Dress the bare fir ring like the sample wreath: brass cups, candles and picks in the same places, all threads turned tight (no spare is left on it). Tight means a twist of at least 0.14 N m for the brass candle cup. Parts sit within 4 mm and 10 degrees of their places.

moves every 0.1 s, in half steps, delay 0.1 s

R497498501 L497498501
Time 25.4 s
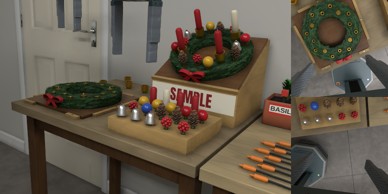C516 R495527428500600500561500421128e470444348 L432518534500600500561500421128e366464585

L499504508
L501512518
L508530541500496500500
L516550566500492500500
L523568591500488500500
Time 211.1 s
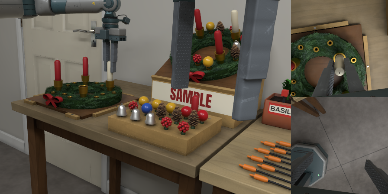C516 R522527340500600500538500408128e476443269 L468561556500600500580500440034e383497556

hold
L498488499
L498470499
L498440499
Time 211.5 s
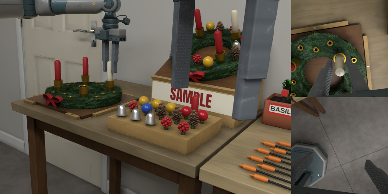C516 R522527340500600500538500408128e476443269 L468561556500600500580500440034e382498556

L499404497
L507384485
L522380466
L543410438e563456487
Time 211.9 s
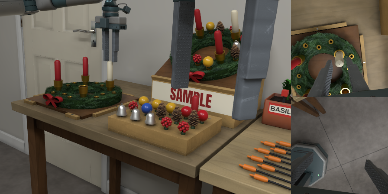C516 R521527340500600500538500408128e476443269 L469545554500600500580500440034e385493555

L564454410
L581494392501500503503
L591518381
L597528377500500500500
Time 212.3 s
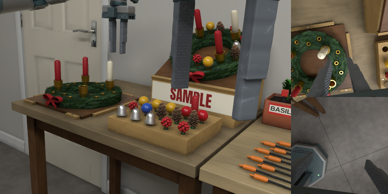C516 R522527340500600500538500408128e476443269 L478540542500600500580500440037e393489554

L599530378
L602530379
L605532383
L610532387e626504438
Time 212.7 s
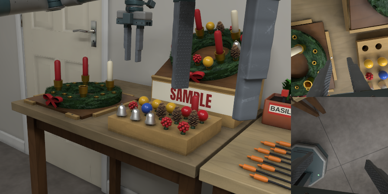C516 R522527340500600500538500408128e476443269 L496545522499600500580501440037e415490547

L614532391
L617532395
L618532397
L623530402
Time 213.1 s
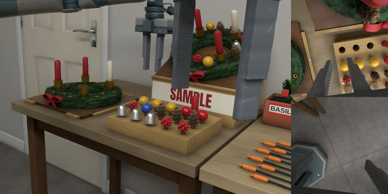C516 R522527340500600500538500408128e476443269 L514551506499600500580501440037e435490536

L625530407
L625532411
L623530415
L608526426
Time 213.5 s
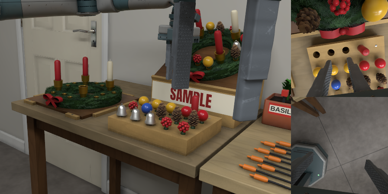C516 R522527340500600500538500408128e476443269 L533556492499600500580501440037e453493519

L584520444
L556514464
hold
hold
